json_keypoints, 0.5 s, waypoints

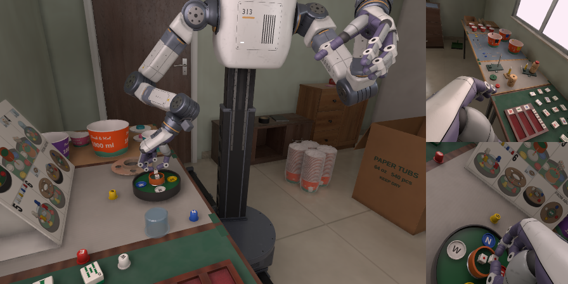R 367 -369 824, 1 0 -100, 23 -97 0, 2, tips 17 34 106, 18 57 108, 7 45 63, -10 42 56, -22 42 51. L 625 18 1184, 11 -73 -67, -98 -19 5, 96, tips 15 12 123, 21 -106 124, 4 -106 125, -13 -107 122, -28 -104 102. Base. Camera 1078 -285 1200, -92 13 -36, 13 99 3
{"right": {"points": [366.3, -368.7, 943.9, 364.5, -358.0, 823.9, 369.4, -379.2, 823.9], "thumb": [17.4, 33.9, 106.4], "index": [18.5, 56.6, 108.1], "middle": [6.7, 44.8, 63.0], "ring": [-10.5, 42.4, 55.8], "little": [-22.2, 41.7, 50.7]}, "left": {"points": [612.1, 105.6, 1264.7, 568.1, 6.7, 1187.0, 681.7, 29.1, 1180.6], "thumb": [15.0, 12.0, 123.1], "index": [21.1, -105.6, 124.2], "middle": [4.0, -106.2, 125.3], "ring": [-12.6, -106.9, 121.5], "little": [-28.2, -104.4, 102.2]}, "base": [0.0, 0.0, 0.000]}

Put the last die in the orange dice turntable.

{"right": {"points": [366.5, -368.1, 940.8, 364.0, -357.9, 820.8, 368.4, -377.4, 820.8], "thumb": [17.8, 39.5, 103.6], "index": [19.9, 50.3, 105.1], "ring": [-10.7, 42.7, 55.7], "little": [-21.9, 41.7, 50.6]}, "left": {"points": [611.8, 105.1, 1264.7, 567.8, 6.2, 1187.0, 681.5, 28.6, 1180.7]}, "base": [-0.2, 0.0, 0.000]}
